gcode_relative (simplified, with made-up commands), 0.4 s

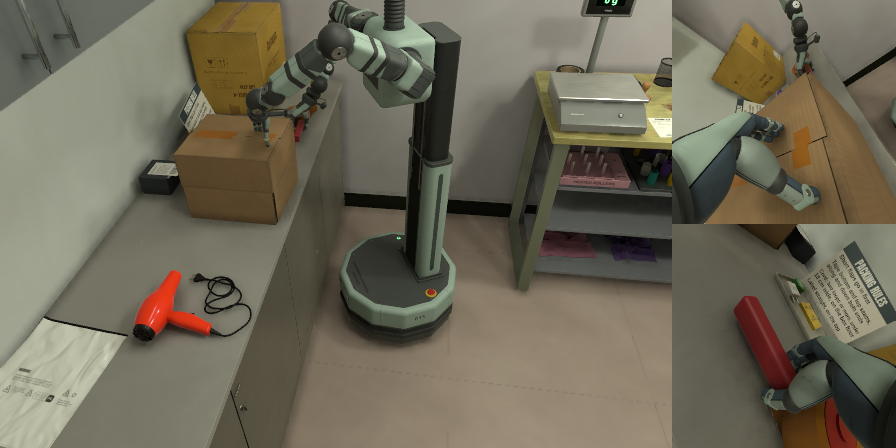R 313 -381 821, 0 0 -100, 100 -5 0, 31, tips 13 17 104, 18 60 106, 3 61 105, -10 61 102. L 507 57 1064, 0 -3 -100, 4 100 -3, 81, tips 13 9 102, 18 -89 104, 3 -90 105, -11 -90 102. Base. Camera 653 1513 1895, -19 -74 -64, -96 28 -4

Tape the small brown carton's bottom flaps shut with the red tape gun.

T1 G91 G1 X0.0 Y0.0 Z0.0 A0.0 B0.0 C0.0 S17.0
T1 M100 (thumb) 0.1 5.1 0.1
T1 M100 (index) 0.0 -8.0 0.1
T1 M100 (middle) 0.0 -6.0 0.0
T1 M100 (ring) 0.0 -6.1 0.0
T2 G91 G1 X0.0 Y0.0 Z0.0 A0.0 B0.0 C0.0 S70.7
